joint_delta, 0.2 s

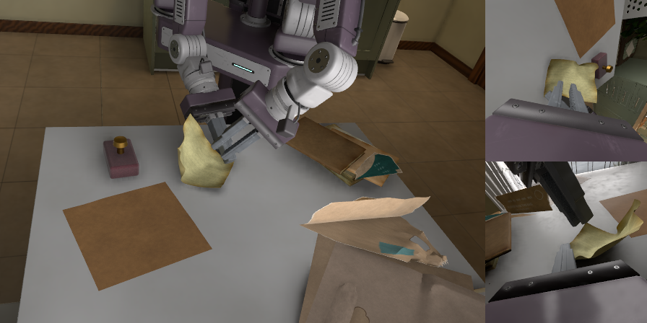R joints -41 49 121 155 47 5, 400 212 17, 39 74 -55, 88 -47 0, 0. L joints 27 37 100 41 60 -40, 449 220 72, 14 -56 -82, 19 -79 58, 17. Torso joints 511. Camera 1051 521 559, -73 -31 -61, -49 86 16

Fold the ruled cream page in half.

R499502497499493502500 L425426504422476649510
